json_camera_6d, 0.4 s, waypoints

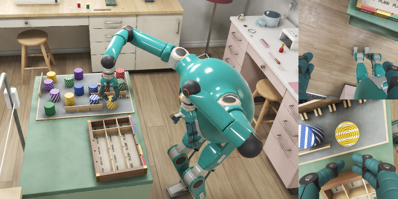R -214 -7 1784, -4 78 63, 100 5 0, 13, tips 0 -16 145, 12 15 146, -12 14 146. L 151 141 1421, -5 77 64, -43 -59 68, 126, tips 0 75 145, 12 -74 147, -12 -74 147. Base. Camera 1242, 6 -78 -63
{"right": {"position": [-0.214, -0.007, 1.784], "rotation": [0.029, -0.629, 0.777, 0.999, 0.046, 0.000], "gripper": 0.013, "thumb": [0.000, -0.016, 0.145], "index": [0.012, 0.015, 0.146], "middle": [-0.012, 0.014, 0.146]}, "left": {"position": [0.151, 0.141, 1.421], "rotation": [-0.902, 0.236, -0.361, -0.428, -0.593, 0.682], "gripper": 0.126, "thumb": [0.000, 0.075, 0.145], "index": [0.012, -0.074, 0.147], "middle": [-0.012, -0.074, 0.147]}, "base": [0.000, 0.000, 0.000]}

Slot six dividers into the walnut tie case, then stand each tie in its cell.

{"right": {"position": [-0.202, -0.034, 1.820], "rotation": [0.464, -0.537, 0.705, 0.884, 0.332, -0.329], "gripper": 0.013, "thumb": [0.000, -0.015, 0.145], "index": [0.012, 0.015, 0.146], "middle": [-0.012, 0.015, 0.146]}, "left": {"position": [0.151, 0.141, 1.420], "rotation": [-0.902, 0.236, -0.361, -0.428, -0.592, 0.682], "gripper": 0.126, "thumb": [0.000, 0.075, 0.145], "index": [0.012, -0.074, 0.147], "middle": [-0.012, -0.074, 0.147]}, "base": [0.000, 0.000, 0.000]}
